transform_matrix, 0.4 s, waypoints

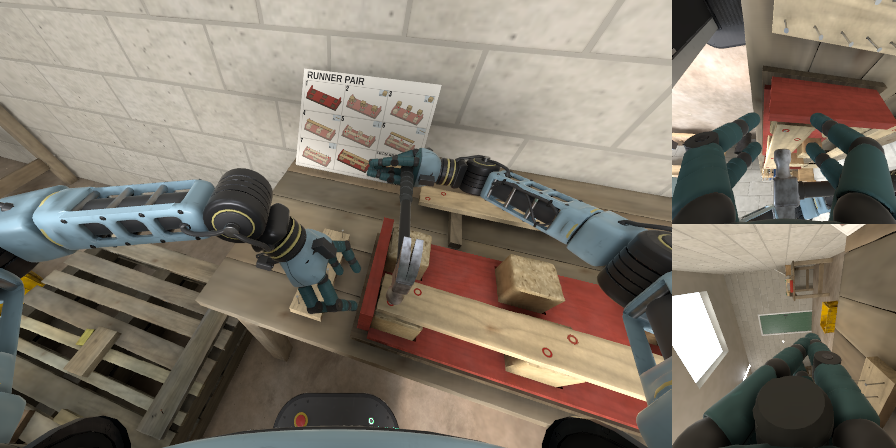R 600 -99 168, 21 98 0, -7 2 -100, 0, tips 19 22 128, 19 31 141, -19 17 141, -19 -10 140. L 312 -14 127, -8 -57 -82, 99 -15 1, 51, tips 19 35 130, 19 -33 131, -19 -34 131, -19 33 131. Base. Head 0 50. Camera 131 -1 515, 63 0 -77, 0 -100 0
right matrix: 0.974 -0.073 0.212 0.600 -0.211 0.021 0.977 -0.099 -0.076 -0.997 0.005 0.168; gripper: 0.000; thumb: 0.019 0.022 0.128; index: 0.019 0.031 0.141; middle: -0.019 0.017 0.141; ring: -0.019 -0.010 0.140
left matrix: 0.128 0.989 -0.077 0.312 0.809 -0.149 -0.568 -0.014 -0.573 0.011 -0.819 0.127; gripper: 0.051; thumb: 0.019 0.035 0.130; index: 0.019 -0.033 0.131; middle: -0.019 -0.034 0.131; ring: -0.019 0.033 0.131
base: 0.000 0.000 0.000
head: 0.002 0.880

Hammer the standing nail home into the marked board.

right matrix: 0.970 -0.120 0.211 0.600 -0.210 0.018 0.977 -0.099 -0.121 -0.993 -0.008 0.168; thumb: 0.019 0.054 0.093; index: 0.019 -0.031 0.118; middle: -0.019 0.006 0.139; ring: -0.019 -0.010 0.139
left matrix: 0.380 0.921 -0.083 0.325 0.739 -0.357 -0.572 -0.025 -0.556 0.156 -0.816 0.144; gripper: 0.050; thumb: 0.019 0.033 0.131; middle: -0.019 -0.033 0.132
head: 0.000 0.881
